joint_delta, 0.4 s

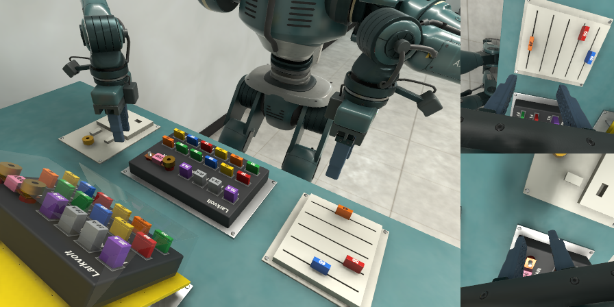R joints 94 39 -106 97 -89 75 -66, 478 -174 890, 1 1 -100, -83 -55 -1, 33. L joints 64 64 -58 124 84 -102 145, 373 270 958, 1 0 -100, 100 -1 1, 60. Torso joints 385. Base. Camera 815 303 1265, -68 -39 -61, -54 84 7

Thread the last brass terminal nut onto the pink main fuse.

R504584496491503507237500 L501500501500501499500500 T499
